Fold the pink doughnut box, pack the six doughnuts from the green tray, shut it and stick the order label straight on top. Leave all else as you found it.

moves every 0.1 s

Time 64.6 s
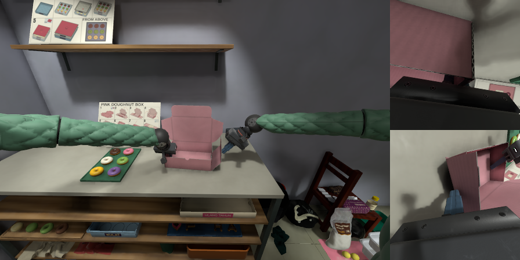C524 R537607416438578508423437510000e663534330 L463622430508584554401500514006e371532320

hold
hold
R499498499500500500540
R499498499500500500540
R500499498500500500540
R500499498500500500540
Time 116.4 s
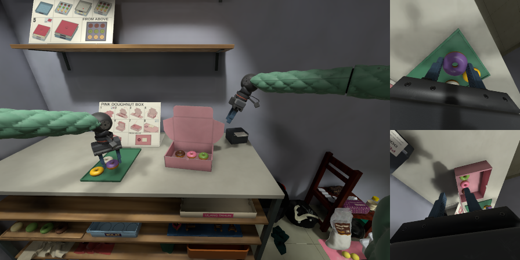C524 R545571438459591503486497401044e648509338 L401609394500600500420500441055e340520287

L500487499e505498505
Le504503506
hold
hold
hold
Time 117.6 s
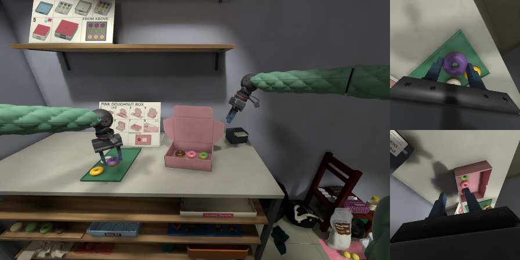C524 R545570438459591503486497401044e648509339 L404607395500600500420500441055e341518288

L538494519e528502534
L544493523e533501537
L551491526e540501541
L556490528e545503543
L558490529e548505543
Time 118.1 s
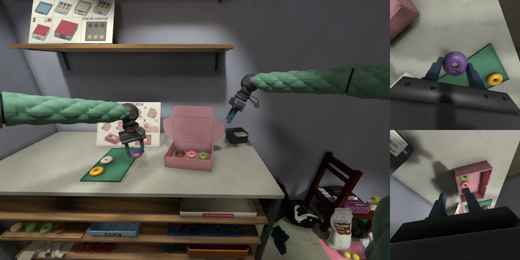C524 R545571438459591503486497401044e648509338 L428604408499600500420499441055e357516304

L558491528e549507541
L560492524e550508538
L562493518e551507535
L563494510e549505530
L564496502e546505526
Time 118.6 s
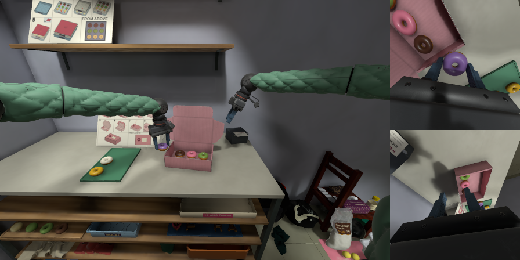C524 R545571438459591503486497401044e648509338 L460601418499600500420499441055e380516320

L565498495e545506524
L565499492e545506522
L565499490e546505520
L564501489e547507519
L563508489500500499500e547512519
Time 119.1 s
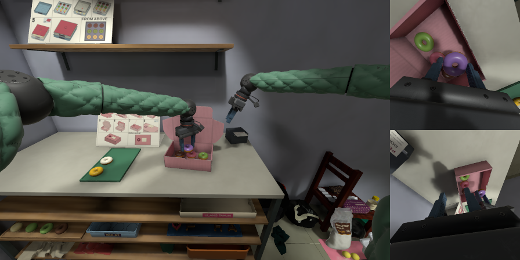C524 R544571438459591503486497401044e647509338 L493601414499600500420499441055e401515329

L557518490e545518519
L543530492e536525517
L525538495e526529515
L509537498e515528511
L502530498
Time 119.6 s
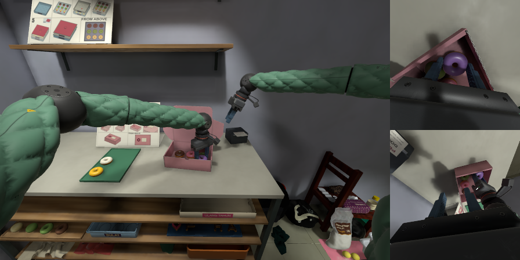C524 R544571438459591503486497401044e647509338 L509618412500600500420500441055e414523335

L499520498
L500512498
L500503499
hold
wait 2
L500498499500500500511
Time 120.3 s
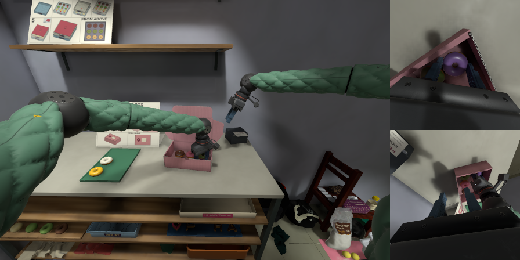C524 R544571438459591503486497401044e647509338 L509623412500600500420500441055e415527336

hold
hold
hold
L499497498
L499486499
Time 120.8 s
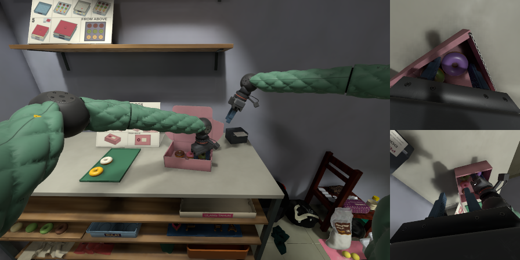C524 R544571438459591503486497401044e647509338 L509623412500600500420500441066e415527336

L498473499
L494459500e500486496
L485455500e495483494
L466457503e482485491
L448468506500499500500e470493490
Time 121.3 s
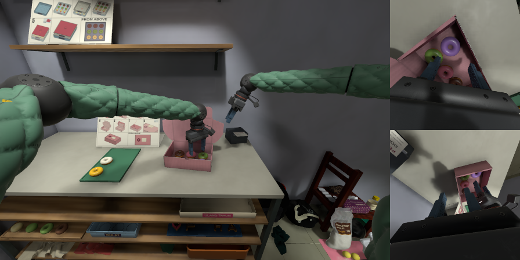C524 R544571438459591503486497401044e646509338 L500604413500600500420500441066e409517332

L435481508500498500500e463500489
L431492509500496500500e462506489
L431498509500496500500e465509490
L432497508500495500500e467508489
L432497504500495500500e466508487
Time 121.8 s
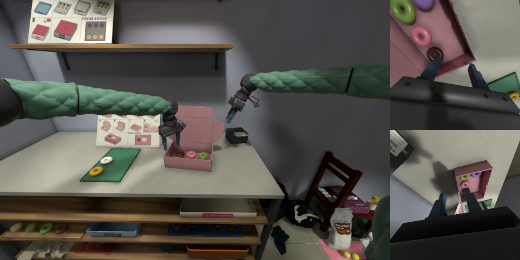C524 R544571438459591503486497401044e647509338 L466601418500600500424501435066e388515323

L429498499500495500500e464508485
L429498492500496500500e463506482
L431498487500496501500e462505478
L433498481500496501500e462505476
L433498477500495500500e461504473
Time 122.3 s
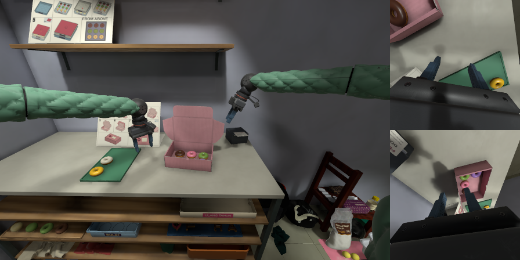C524 R545571438459591503486497401044e648509338 L431600413500600500429500430066e366515310

L434498475500495500500e462504471
L434498475500495500500e464505470
L435499475499496500500e466507470
L434499475500496500500e468508470
L435501476500496501500e470509470
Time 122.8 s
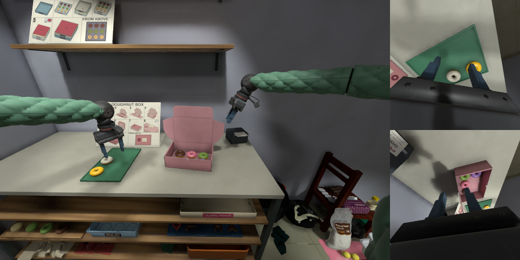C524 R545571438459591503486497401044e648509338 L398601401500600501435501424066e345515291

L439504476500495501500e474510473
L451512480e481513482
L465519486e488515491
L480524492e494518501
L493519497e499514506
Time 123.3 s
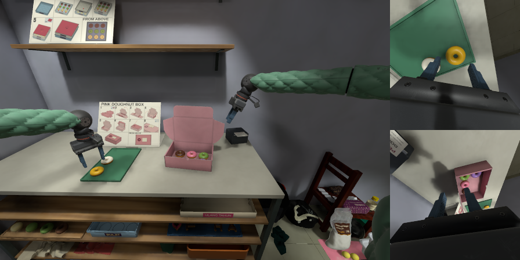C524 R545571439459591503486497401044e649509339 L379609394500600500438500422066e335519279

L499511499e503510510
L500503499500500500500e504506509
hold
hold
L499499498
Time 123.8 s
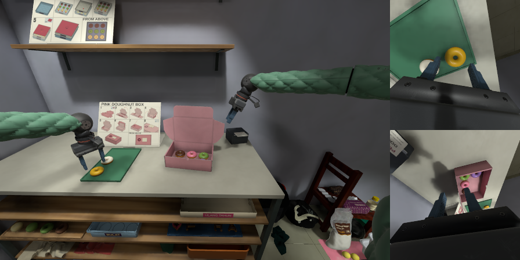C524 R545571438459591503486497401044e648509339 L379611394500600500438500422066e334521280

hold
L499500499
hold
hold
hold
L500505498500500500508
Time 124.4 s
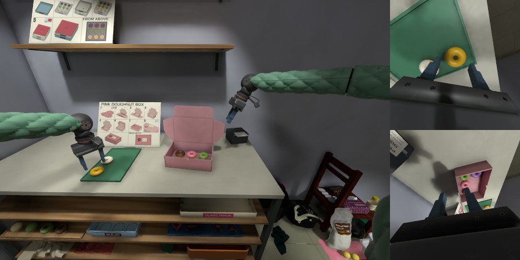C524 R545571438459591503486497401044e648509338 L379612394500600500438500422066e334521280

L499513498
L499520498
L499521499
L500517498e504511511
L499510498
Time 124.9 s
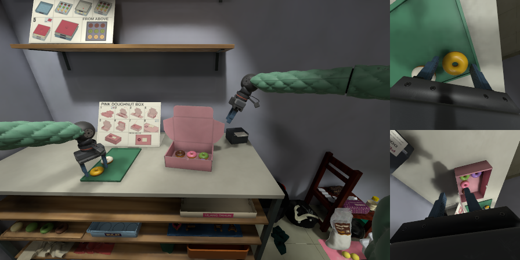C524 R545571438459591503486497401044e648509338 L379621394500600500438500422074e334525281

L499503499
hold
L500499499
hold
L500499498500500500481
hold
L499498499
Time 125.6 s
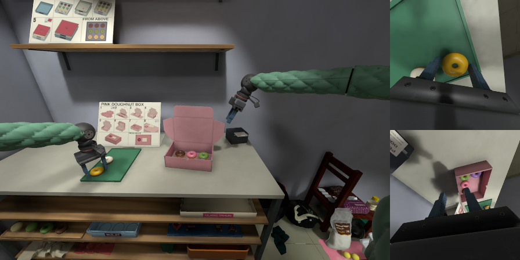C524 R545571438459591503486497401044e648509338 L379622394500600500438500422057e334525282

hold
hold
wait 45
L500498498
L500494498
L500488499
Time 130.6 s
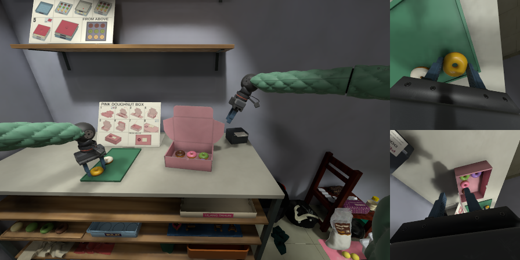C524 R545571438459591503486497401044e648509338 L379621394500600500438500422055e334525281

L499479499
L499473499e504492502
L500469498e505489502
L501471499
L500480499
